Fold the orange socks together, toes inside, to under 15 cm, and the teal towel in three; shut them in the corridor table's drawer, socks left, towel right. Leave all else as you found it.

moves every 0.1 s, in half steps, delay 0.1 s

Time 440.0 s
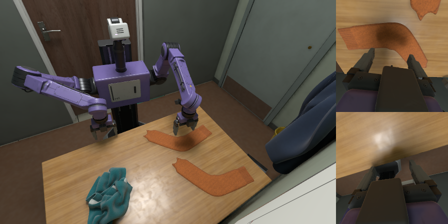C545 R431693387500600500408500462094e351619407 L536675389500600500407500462094e512603467

hold
R500498500 L500498500
R500490500e500492500 L500490500e500492500
R500480500e500480500 L500480500e500480500
R500470500e500470500 L500470500e500468500
R499462502e500460500 L500462500e500460500
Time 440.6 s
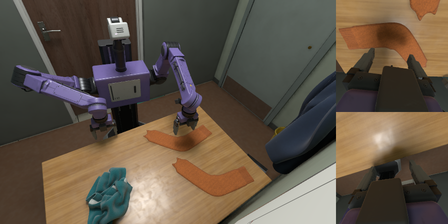C545 R431691387500600500408500462094e351616407 L536673389500600500408500462094e512600467

R499454502e500454500 L500454500e500454500
R500444500e499448502 L500444500e499450502
R500438500e500446504 L499438502e499448502
R500442500e501448503 L499442502e499450502
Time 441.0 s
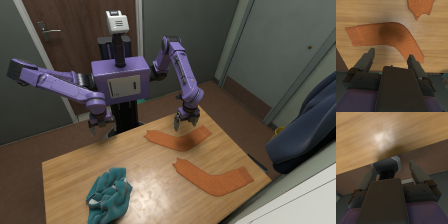C545 R431682387500600500408500462094e351607408 L536664389500600500408500462094e512591468

R500448500e500450500 L500448500e500452500
R500452500e501452498 L500452500e500452500
R500452500e500452500 L500452500e500452500
R500454500e500452500 L500454500e500452500
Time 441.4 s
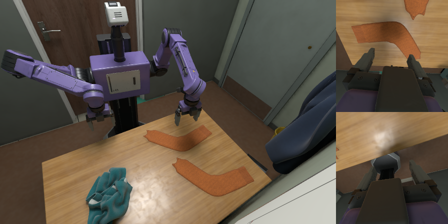C545 R431672387500600500408500462094e351598408 L536654389500600500407500462094e512582468

R500452500e500452500 L500452500e500452500
R500452500e501452498 L500452500e500452500
R500450500e500452500 L500450500e500452500
R500452500e500452500 L500452500e500452500
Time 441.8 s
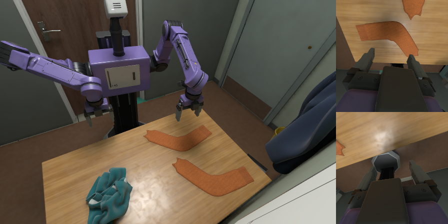C545 R431663387500600500408500462094e351589408 L536645389500600500407500462094e512573468

R500454500e500452500 L500454500e500452500
R500452500e500452500 L500452500e500452500
R500454500e500452500 L500454500e500452500
R500450500e500452500 L500450500e500452500
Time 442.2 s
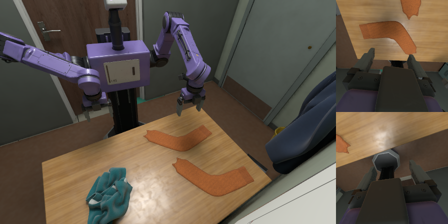C545 R431654387500600500408500462094e351580408 L536636389500600500407500462094e512564468

R500454500e500452500 L500454500e500452500
R500452500e500452500 L500452500e500452500
R500454500e500452500 L500452500e500452500
R500452500e500452500 L500452500e500452500
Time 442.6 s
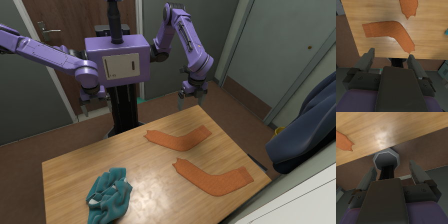C545 R431645387500600500408500462094e351571408 L536627389500600500407500462094e512555468

R500452500e500452500 L500452500e500452500
R500452500e500452500 L500452500e500452500
R500450500e500452500 L500452500e500452500
R500452500e500452500 L500452500e500452500
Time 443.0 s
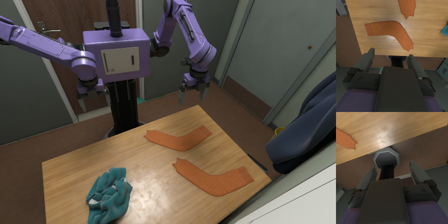C545 R431636387500600500408500462094e351562408 L536618389500600500407500462094e512546468

R502452501e500452500 L499452502e500452500
R500456500e501454498 L499456502e500452500
R499464502e500456496 L500464500e501452498
R499474502e500466496 L502474501e501462498
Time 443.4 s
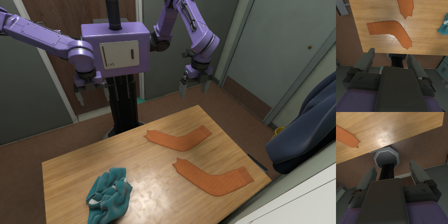C545 R431627387500600500408500462094e351554408 L536610389500600500408500462094e512537468

R500484500e501480498 L502484501e501478498
hold
hold
hold
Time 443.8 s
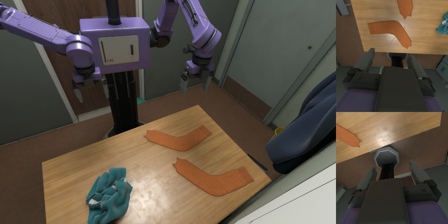C545 R431625387500600500408500462094e351551407 L536607389500600500407500462094e512535467

hold
L499500502
L498510504502502501500
L497526510507502504500e522508496
L495548518512506506500e543514495
